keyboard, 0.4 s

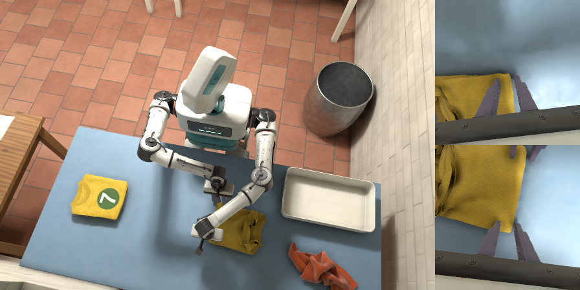R 21 1510 366, 3 97 -23, -98 7 19, 33. L -20 1511 205, 8 100 -1, -98 8 19, 33. Base. Camera 1536, 1 91 41, 100 -1 0

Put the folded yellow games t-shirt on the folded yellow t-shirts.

R> f5 s2 L> d1 f6
